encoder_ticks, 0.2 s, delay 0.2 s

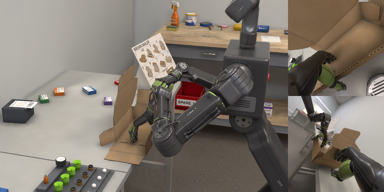R joints 2 37 7 107 102 -72 -63, 408 -210 942, 22 54 -81, 29 76 59, 34, tips 16 28 123, 21 76 125, 4 79 125, -12 81 122, -28 83 110. L joints 47 34 -67 121 32 -97 69, 396 95 876, -18 4 -98, -98 2 18, 89, tips 16 7 124, 20 -96 126, 4 -97 125, -12 -94 122, -27 -95 107. Torso joints 450. Base. Camera -28 1659 1704, 25 -90 -36, -96 -27 1
2071,2467,2124,3263,3213,1229,1333,34,16,28,123,21,76,125,4,79,125,-12,81,122,-28,83,110,2580,2434,1290,3425,2410,944,2831,89,16,7,124,20,-96,126,4,-97,125,-12,-94,122,-27,-95,107,450,0,0,2048

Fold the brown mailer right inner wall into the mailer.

2218,2440,2030,3126,3278,1114,1257,52,15,13,124,21,81,126,4,80,125,-13,81,122,-28,83,109,2575,2428,1285,3395,2435,945,2818,88,16,5,124,21,-98,126,4,-98,125,-12,-94,122,-27,-95,107,449,0,0,2048
